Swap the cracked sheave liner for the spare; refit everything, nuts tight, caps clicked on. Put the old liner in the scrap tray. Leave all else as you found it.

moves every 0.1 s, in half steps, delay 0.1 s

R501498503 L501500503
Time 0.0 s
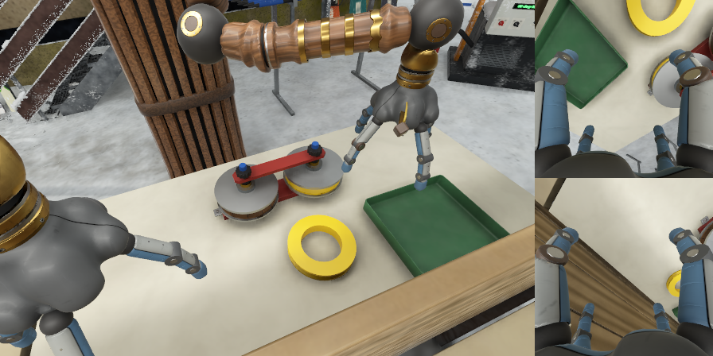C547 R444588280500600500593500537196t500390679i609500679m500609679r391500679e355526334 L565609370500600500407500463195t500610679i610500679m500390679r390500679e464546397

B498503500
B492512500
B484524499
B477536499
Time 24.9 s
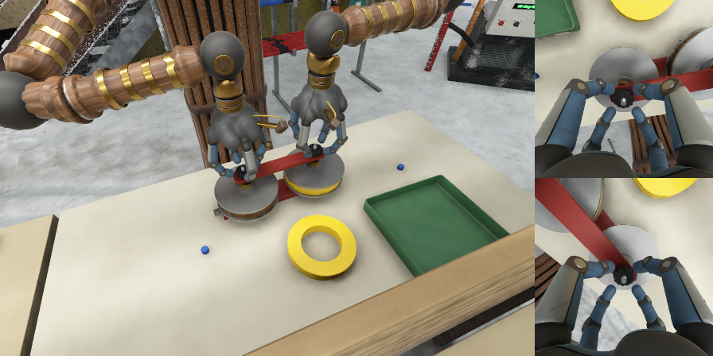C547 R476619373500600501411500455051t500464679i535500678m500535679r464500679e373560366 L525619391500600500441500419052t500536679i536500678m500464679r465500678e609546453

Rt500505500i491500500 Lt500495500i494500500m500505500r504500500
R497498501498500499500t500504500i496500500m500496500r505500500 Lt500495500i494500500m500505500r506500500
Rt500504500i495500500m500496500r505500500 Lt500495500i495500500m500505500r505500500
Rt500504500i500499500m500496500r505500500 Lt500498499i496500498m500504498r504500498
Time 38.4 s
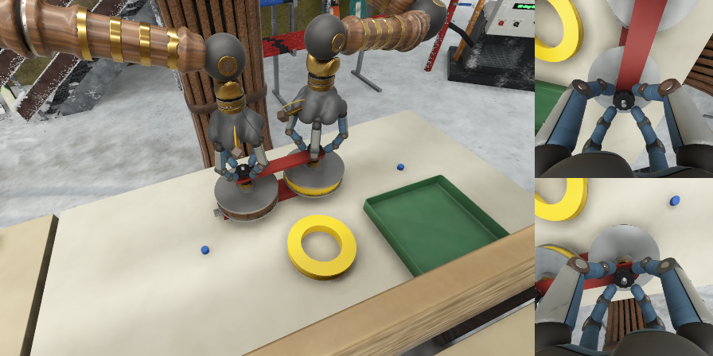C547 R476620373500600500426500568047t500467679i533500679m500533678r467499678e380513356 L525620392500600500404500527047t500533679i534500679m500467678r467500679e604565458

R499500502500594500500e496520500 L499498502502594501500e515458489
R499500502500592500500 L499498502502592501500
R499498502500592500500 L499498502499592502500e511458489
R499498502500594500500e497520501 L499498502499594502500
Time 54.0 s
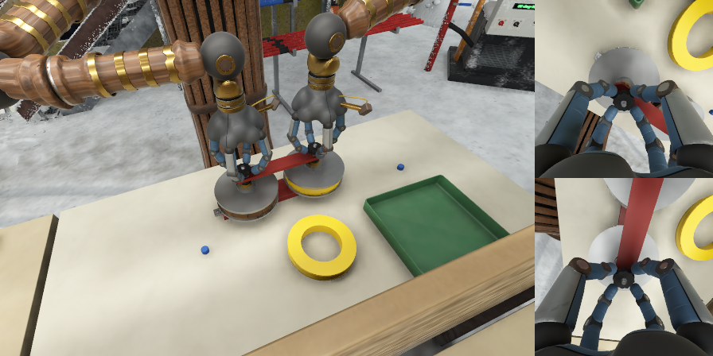C547 R476619373500600500471500404041t500470679i531500678m500530679r470500679e373546361 L525619392500600500517500402039t500529679i530500679m500470679r469500679e608520446

R499500502500550500500t500501500i499500500m500499499r501500500 L499498502500550500500t500496498i494500497m500506497r505500498
R499498502500492500500t500503499i495500498m500494497r505500498 L499498504500494500500t500492496i488500494m500512494r511500495
R499498504500444500500t500507496i489500495m500487494r511500494 L499498504499444502500t500489494i483500491m500518491r516500491e499514502
R500498504500416500500t500511494i484499492m500483492r516500492 L499498502499416502500t500489494
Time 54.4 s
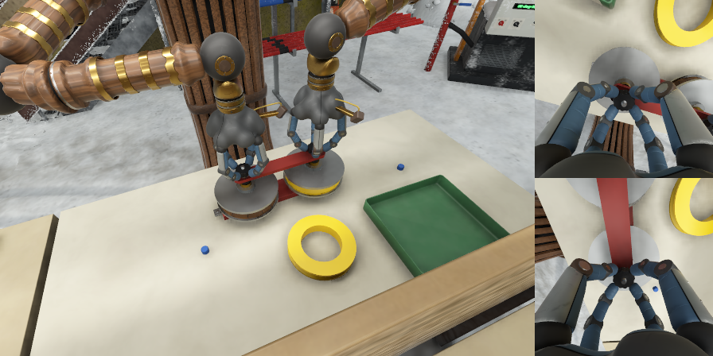C547 R476619373500600500455500411037t500471679i528501678m500528678r472500678e372549362 L525619392500600500499500400035t500527678i527501678m501473678r472500678e608518446

R501496503500406500500e507462488 L499496502500406500500
R499496504500404500500i486499493 L499496502500402500500i484498492e499524502
R499496504500402500500 L499496502500402500500
R499494504500402500500e505466491 L499496502500402500500r514501493e500522504
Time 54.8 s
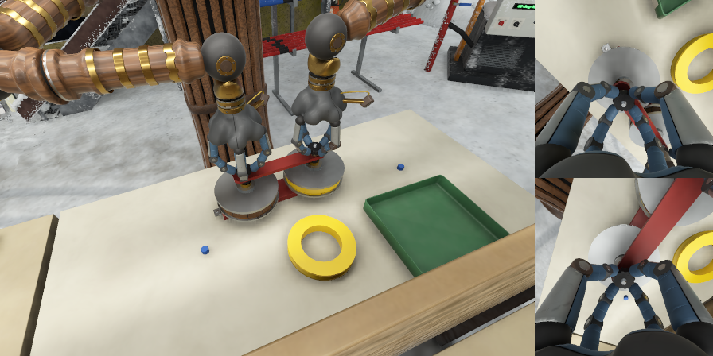C547 R476619373500600500524500403035t500473678i527501677m500527678r473500677e373541360 L525620392500600500565500424034t500527678i527501678m501473678r473499678e609522447

R499494504500402500500 L499496502500402500500
R499496504500404500500e507466492 L499494502498404499500
R499494502500404500500 L499494502499404497500
R499494502500402500500 L499494502501402498500e497526501
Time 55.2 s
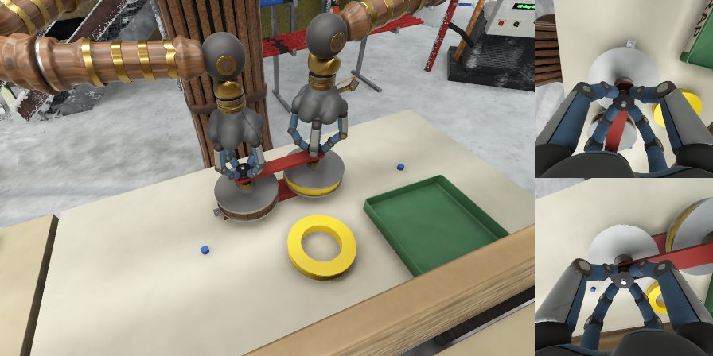C547 R476619373500600500583500444035t500473678i527501677m500527678r473500678e374534358 L525619392500600500599500487034t500526678i527500678m501473678r473499678e610528449

R499494502500402500500 L499494502500402500500
R499494504500404500500e508470495 L499494502498402499500e500526506
R499494504500404500500 L499494502498404499500
R499494502500402500500 L499494502500404500500e498530506
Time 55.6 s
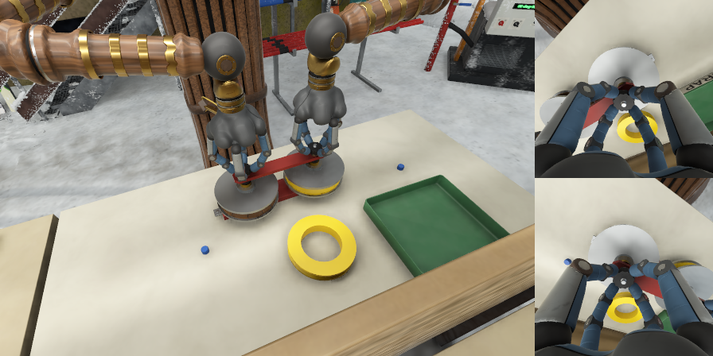C547 R476619373500600500599500515035t500473678i527501677m500527678r473500678e375528357 L525619392500600500581500558034t500527678i527501678m501473678r473499678e610534451

R499494502500402500500 L499494502500402500500
R499494502500404500500i487498493m502485493e512472496 L499494502500402500500e496530505
R499494502500404500500 L499494502500402500500
R499492502498402499500 L499494502501404498500
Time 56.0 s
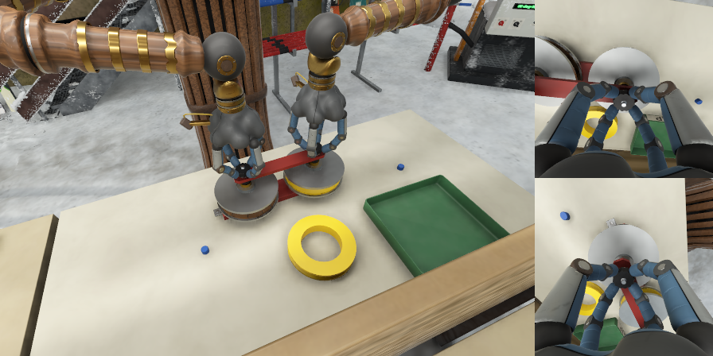C547 R476619373500600500563500578035t500473678i527500677m500527678r473500678e377522356 L525619392499600500521500598034t500527678i527501678m501473678r473499678e609541452

R499492502498402499500e510476497 L499492502501404498500e491530501
R499492502500404500500e511472498 L499492502498404499500e493528506
R499492502500406500500e510476497 L499494502498404499500e493534508
R499492502498408499500e509482499 L499492504500406500500i485497493m498516492r514502493
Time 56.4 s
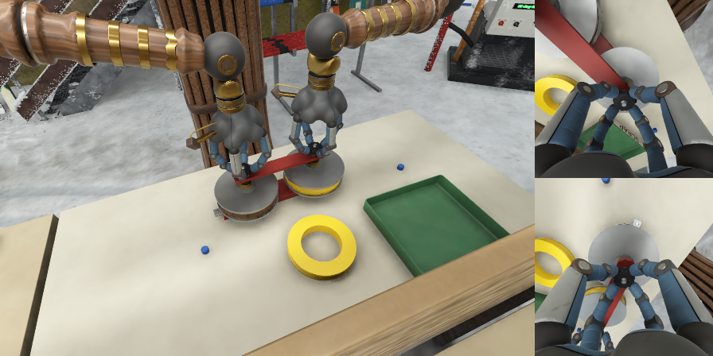C547 R476619373500600501494499600035t500472678i528500678m501527678r473500677e378517356 L525619392500600500450500587034t500527678i527501678m501473678r473500678e608549454

R499492502498408499500e509484499 L499492504500408500500
R499492502500406500500e507480498 L499492502501408498500
R499492502500406500500i486500493m499485493e509484499 L499492504501408498500
R499492502500408500500e509484499 L499494504500408500500
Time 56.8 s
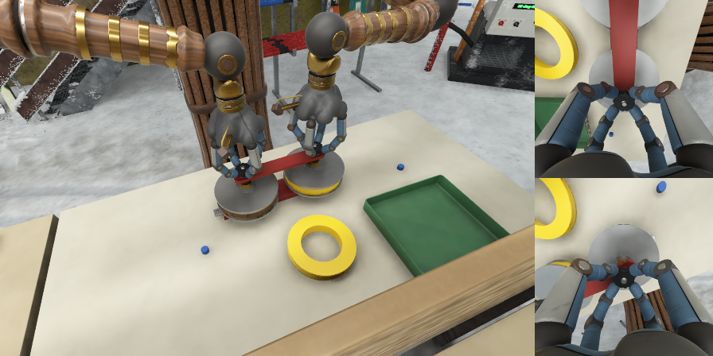C547 R476619373500600500437500578035t500472678i528500678m501527678r473500677e380513356 L525619391500600500409500541034t500527678i526500678m499473678r473501678e606557456

R499496502500416500500e503486499 L499500504500416500500
R499498502500428500500 L501500503500428500500
R499500502500454500500 L499500502500454500500i485499493m501517492r515500493
L499500504501482498500
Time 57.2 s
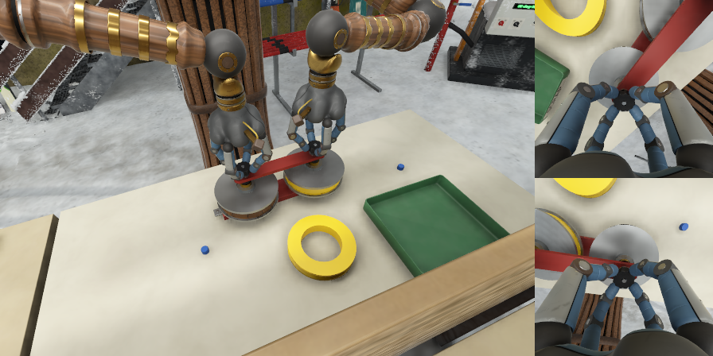C547 R476618373500600500402500521034t500473678i527500677m501526678r473500677e381509356 L525618392499600500403499475034t500527678i526500678m499473678r472501678e603565458

hold
Lt500491496i487499494m500515493r513500494
Rm499486493r513499494 Lt500493497i491499496m500511495r509500496
R499492502 L499492502t500494497
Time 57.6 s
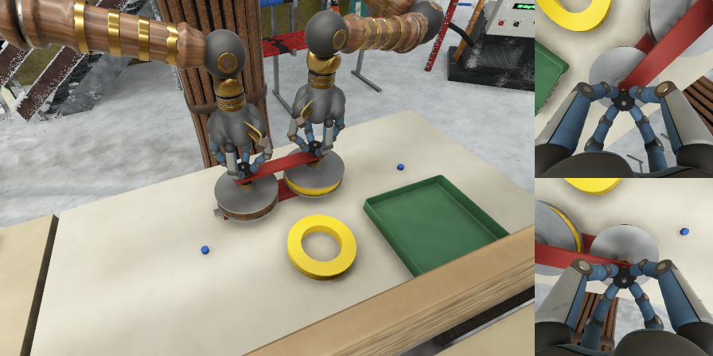C547 R476618373500600500402500518034t500473678i527500677m501526678r473500677e381509356 L525618392500600500404500471034t500527678i526500678m500473678r473500678e603567458

R499484502t500508496i487500494m499487493r512499494 L499484502i492499496m500510495r508500496
R499472502i488500494 L499472502t500494497e505484491
R500460500m500488494r511499494 L501462503e514460486
R500462478500502500500 L524462505500504500500t500493497i491499496r509500496e532438502
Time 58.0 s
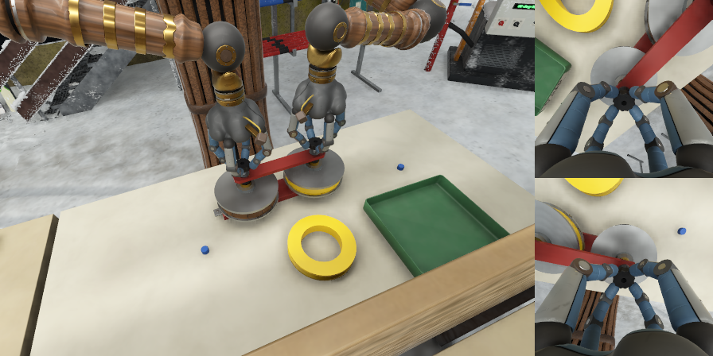C547 R476614373500600500402500518035t500472678i527500677m501526678r473500677e380508356 L525614392500600500404500472035t500527678i527500678m500473678r472500678e603565457

R501472447500506500500r511499495 L556470505500510500500i490499495m500512494r510500495e540446529
R503482415500516500500e492494503 L588482506500520500500t500491497i488499495m500513494r512500495e545462556
R505490394500526500500e497502501 L609490508500530500500t500491496i488499494m500514493e546472574
R504498386500534500500e503512497 L619498510499542502500e544472581
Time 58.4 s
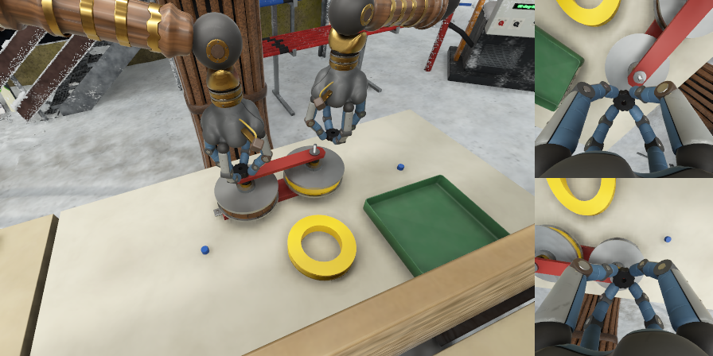C547 R476609362500600500403500524035t500472678i527500677m501526678r473500677e378504357 L536609392500600500402500480035t500527678i527500678m500473678r472500678e611554463

R502506385498542499500e510520495 L619506510500552500500e537472577
R500526395498548499500e520530493 L608524510500560500500e526480566
R500550406498552499500e527544491 L596546507500564500500e519490557
R501576425498552499500e531558491 L577572506501564498500e509504542
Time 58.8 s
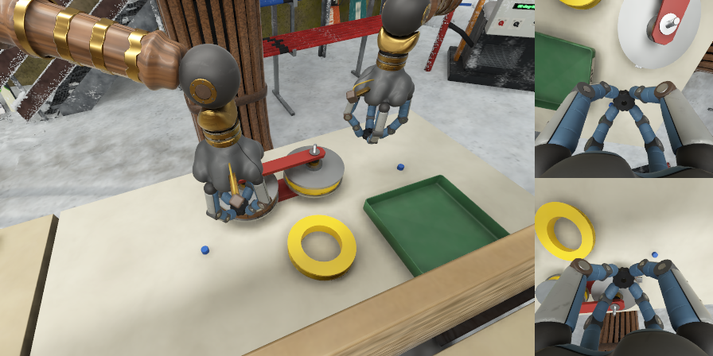C547 R477613334500600501418499557035t500472678i527500677m500526678r473500677e380507356 L564613394499600500403499524034t500527678i526500678m500473678r472500678e620548481

R499596446497550501500e533568491 L558592505501564498500e501518526
R498610467496546500500i489500495m500489495e532572495 L533606504500558500500e494528515
R499616487496538500500e529574498 L514612503498548499500e488538504
R499602497496528499500e525568501 L503600503499534497500e480556501
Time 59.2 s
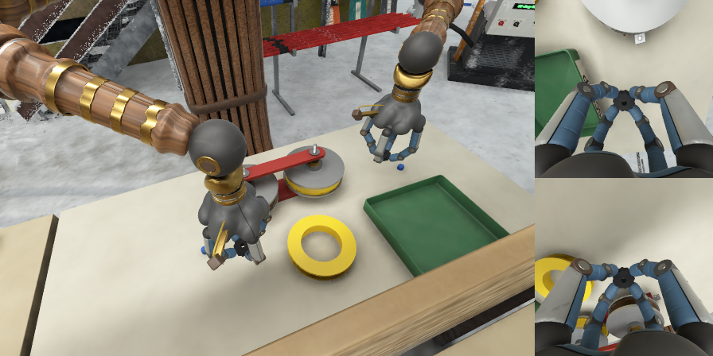C547 R478634323500600501443499582035t500472678i527500677m500526678r473500677e386521355 L576634395499600501423499564034t500527678i526500678m500473678r472500678e620551488

R499584504498518499500e520558504 L497584503499522497500e481552499
R498560506498510499500e518542503 L495558502498512499500
R498538506t500507497i490500496m500490496r510499496 L497534501498506499500t500492496i490499496m501512494r511499495
R499518504t500503498i495500498m500496498r505500498 L497516501t500496498i495500498m500506498r505500498
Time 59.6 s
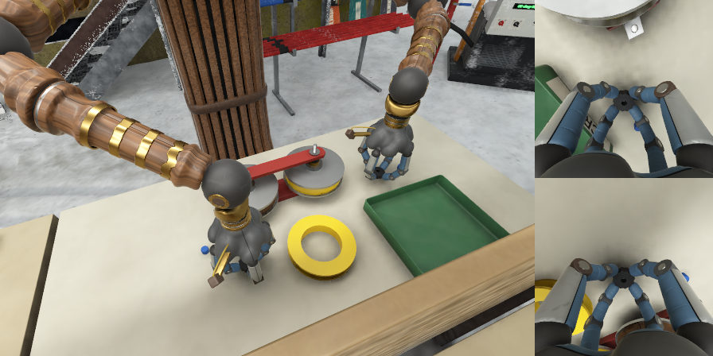C547 R478651323500600501454499589035t500472678i527500677m500526678r473500677e390533355 L576651395500600501433499575034t500527678i526500678m500473678r472500678e617561489

Rt500499500i501500500m500500499r499500500 Lt500501500i501500500m499500500r499500500
Rm500501500 Lm500499500
Rt500499500i502500500m500502500r498500500 Lt500502500i502500500m500498500r498500500
Rt500498500i502500500m500502500r498500500 Lt500503500i502500500m500498500r498500500
Rt500496500i504500500m500504500r496500500 Lt500505500i504500500m500496500r496500500
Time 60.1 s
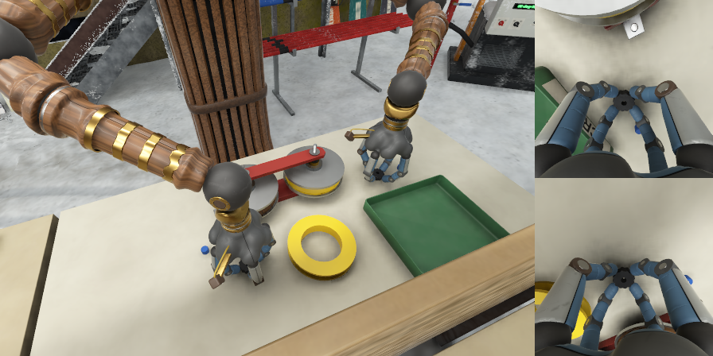C547 R478652323500600500454500589038t500471678i529500678m500528678r471500678e390534355 L576652395500600500434500575037t500528678i528500678m500471678r471500678e617562489

Rt500490500i508500500m500511500r491500500 Lt500512500i512500500m500488500r488500500
Rt500491501i508500501m500510501r491500501 Lt500514501i514499501m500486501r486500501
Ri507500501 Lt500513501i514499501m500486501r487500501
Lt500509501i510499501m500490501r490500501
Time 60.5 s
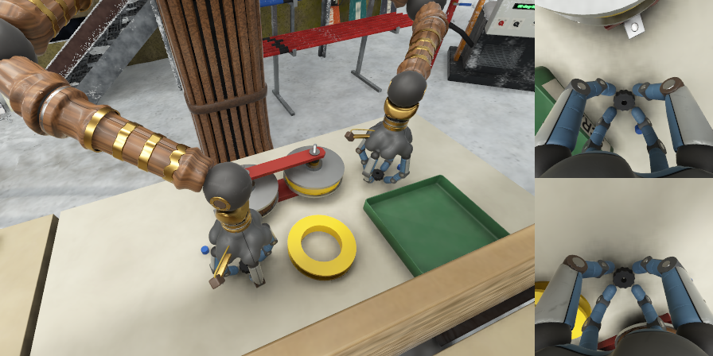C547 R478652323500600500454500589055t500462678i536500678m500536678r464500678e390534355 L576652395500600500434500575054t500537678i536500678m500464678r462500678e617562489

Lt500504501i505500501m500495501r496500501
Rm499502500 Lt500496499i494500499m500506499r506500499
Rr499500500 Lt500490498i487500497m500513497r513500497
Lt500488497i483500495m500517495r517500495
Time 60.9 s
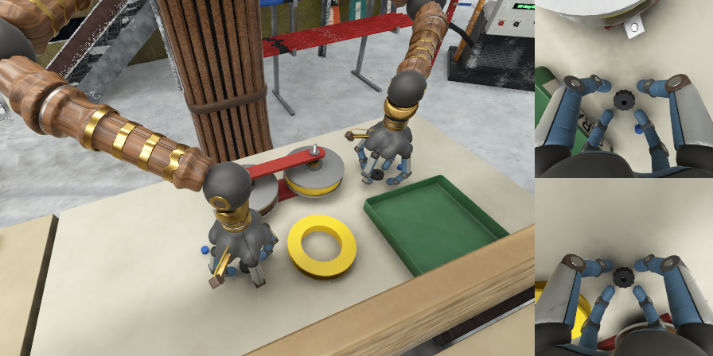C547 R478652323500600500454500589059t500460679i539500679m500539679r462500679e390534355 L576652395500600500434500575068t500544678i543500678m500457678r456500678e617562489

Rr498500500 L497500501
Rt500499500i501500500 Lt500504502i507500503m500493503r494500503
Rr499500500
Ri502500501m500500501 L496496500t500507503i512500504m500489504r489500504
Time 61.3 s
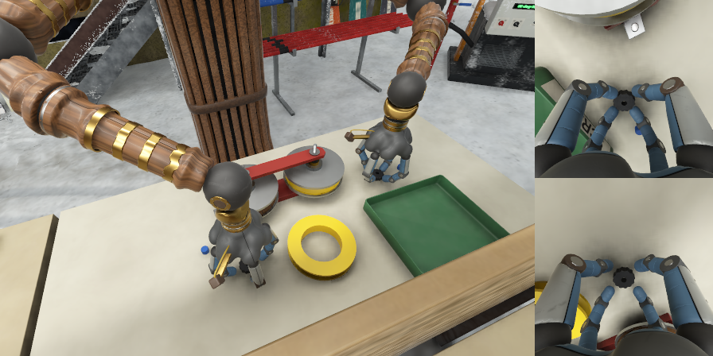C547 R478652323500600500454500589060t500460679i539500679m500540678r460500678e390534355 L576653395500600500434500575043t500533676i529500675m500471675r470500675e616562489

Ri501500500 Lt500505502i506500502
Ri499500500m501500500 Lm500496501r496500501
R497500501t500501500i500500501 Lt500503501i503500501m500497501r497500501
Ri500500501
R497496501t500496500i506500500m500505500r495500500 L497498501t500508501i508501501m500493501r493500501
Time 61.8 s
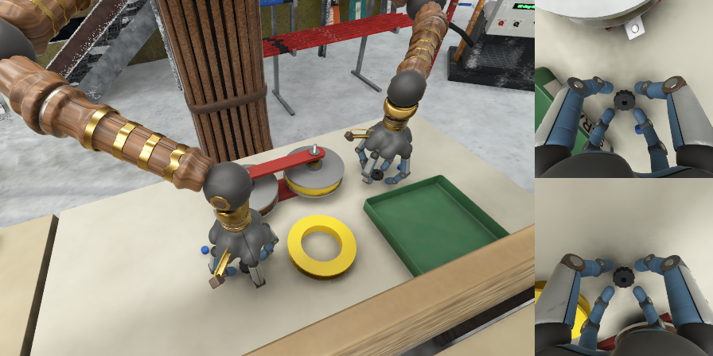C547 R478652323500600500454500589061t500460679i540500679m500540679r460500678e390534355 L576652395500600500434500575059t500539678i539500678m500461678r460500678e616562489

R499488502t500494500i509500500m500506500r494500500 L499490502t500510501i510501501m500490501r491500501
R499476502i507500499 L499478502t500509501i510501501m501490501r491500501
R497460501i503500500 L497460503t500501500i502500500m500497500r498500500
R497444503500502500500t500496500i503500500m500504500r496500500 L497446503500504500500t500497499i498499499m500502499r501500499
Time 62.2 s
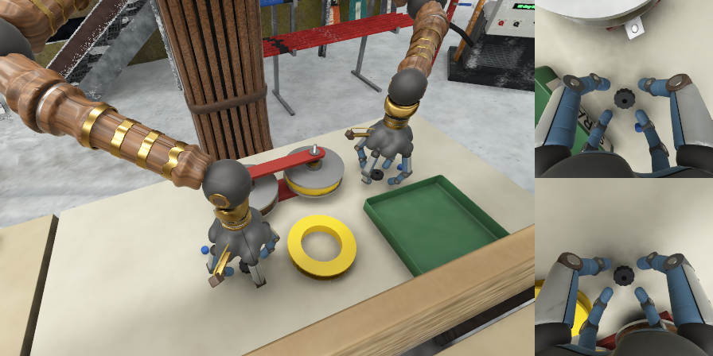C547 R478651323500600500454500589069t500456679i545500679m500544679r456500678e389533355 L576651395500600500434500575075t500548680i547500679m500453679r454500679e617561489

R497424503500506500500t500491500i508500500m500509500r491500500e495456496 L497436501500514500500r503500499
R497404501500510500500e495442496 L499426502500528500500
R497388501500520500500i506500500e490436498 L499414502500550500500i499500500
R502384507502530501500e491438501 L500406500500570500500m500501500e511460487
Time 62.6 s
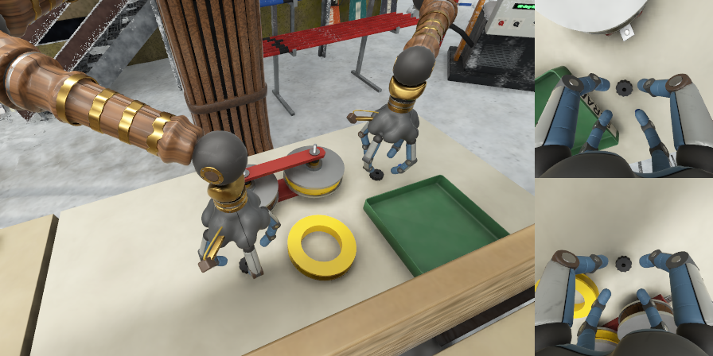C547 R478637323500600500456500590082t500449679i551500679m500550679r450500679e386522355 L576639395500600500440500580074t500546679i547500679m500453679r453500679e620553489

R505396519502540501500e495444502 L499404502502586501500e518420481
R514416542502548501500e501452503 L501408503502592501500e519398479
R527450573500552500500e515468499 L504418501500586500500
R536482600502554501500e527482497 L505440504500572500500
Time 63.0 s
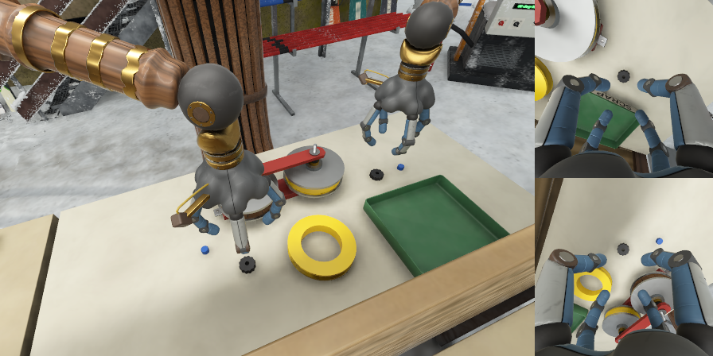C547 R479613326500600499480501598089t500446679i554500679m500554679r446500679e383508355 L576619395500600500492500600073t500546679i546500679m500454679r454500679e624536488

R542494613502554501500e538490496 L509460505502550501500
R543498615502548501500e543494495 L509478505502530501500
R543498615501540498500e549494495
R541500615501530498500e555500496 L499498502500502500500
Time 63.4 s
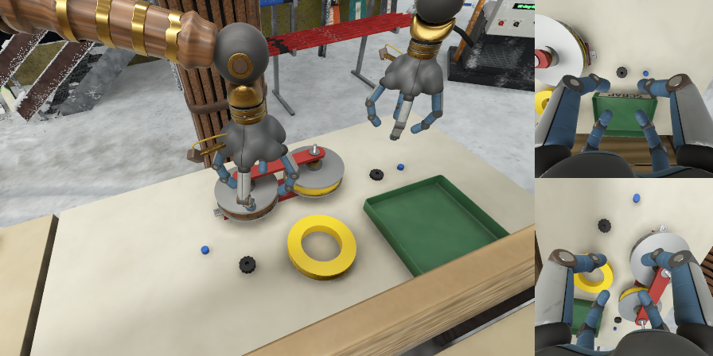C547 R488609351500600499525501597089t500446679i554500679m500554679r446500679e390504355 L578607396500600500540500592072t500546679i546500679m500454679r454500679e625528489

R541502615503520499500e562506496
R538512607502512501500 L496498500
R529534584
R519554557
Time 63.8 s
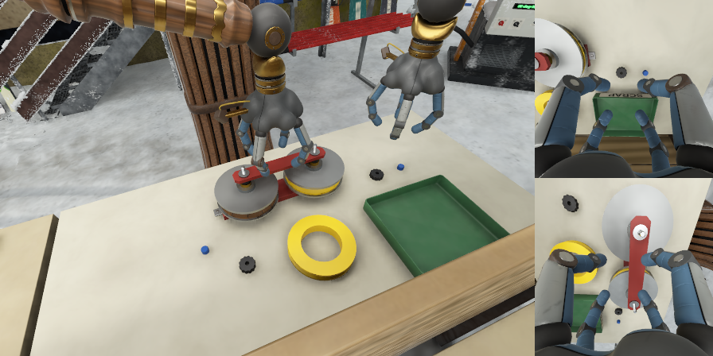C547 R498610375500600499541501591089t500446679i554500679m500554679r446500679e402504354 L578607396500600500541500591072t500546679i546500679m500454679r454500679e625528489

R506562528e525544497
R499554508t500503500i497500500m500496500r503500500e511538498
R497538501t500509500i491500500m500491500r509500500e507528498
R497522501501500498500t500511500i488500500m500488500r511500500e500518500 Le499506497
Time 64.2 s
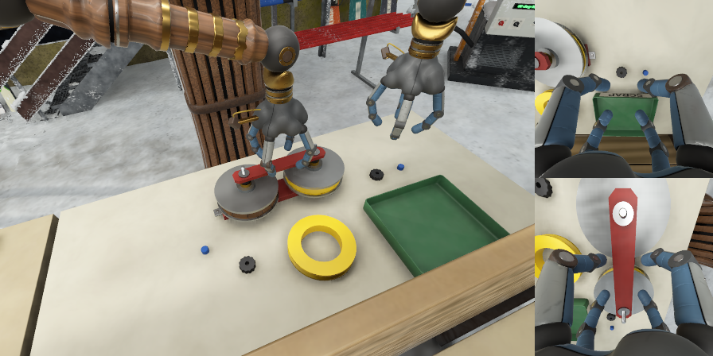C547 R501622382499600500541501591088t500446679i554500679m500554679r446500679e409512353 L578607396500600500541500591072t500546679i546500679m500454679r454500679e625528488

R497508501t500511500i488500500m500488500r511500500 L499498502
Rt500511500i488500500m500488500r511500500
Rt500503499i495500499m500495499r505500499
Rt500508496i488500495m500488495r512500495
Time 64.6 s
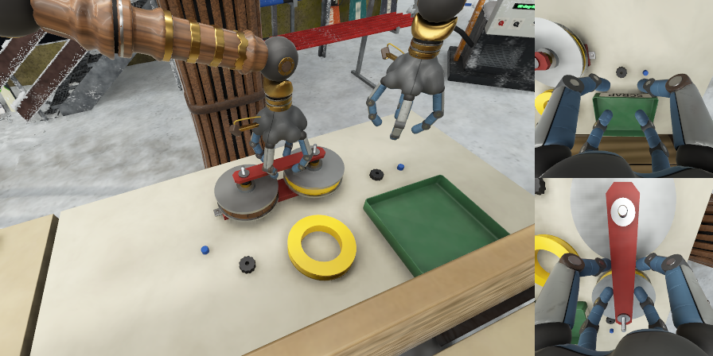C547 R501626382500600500541500591062t500459679i541500679m500541679r458500679e409514353 L578607396500600500541500591072t500546679i546500679m500454679r454500679e625528489

Rt500514493i479499490m499479490r521501490
Rt500518492i476499488m499475488r524501488
Ri478497490m496479490r521503491
Ri481494491m494481491r518506492
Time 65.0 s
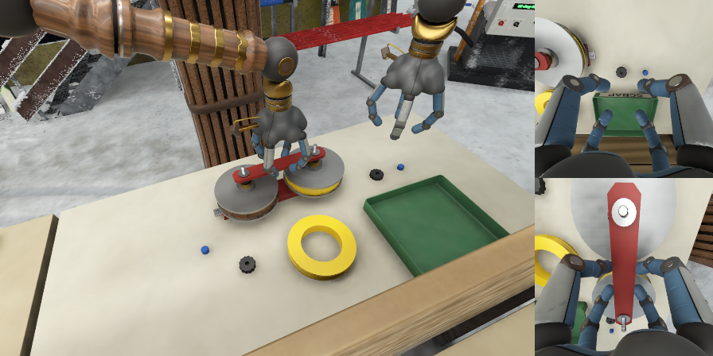C547 R501626382500600500541500591053t500462677i535504676m504534676r466496676e409514353 L578607396500600500541500591072t500546679i546500679m500454679r454500679e625528489

Ri482492491m492482491r516507493
Ri482491491r516508493
R497496503i482490491
R495494502
Ri482488492m491482492r516509493
hold
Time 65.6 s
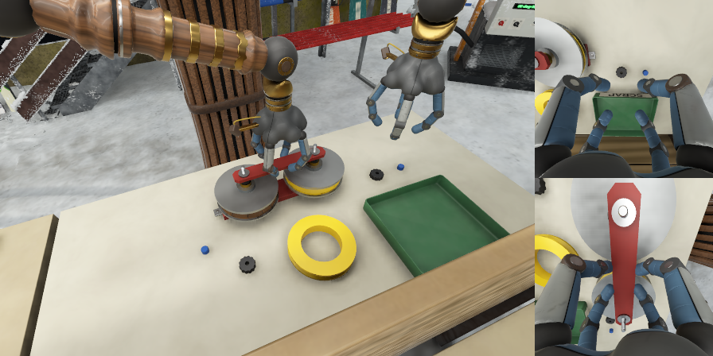C547 R501626383500600500541500591052t500463677i534504676m505534676r466496675e409514353 L578607396500600500541500591072t500546679i546500679m500454679r454500679e625528489

Ri482487491m490482491r517510492
hold
R497496501t500517492i479486490m489480490r519511491
R497488501
R497480501t500518492i479485489m488479490r519512491
R497472501
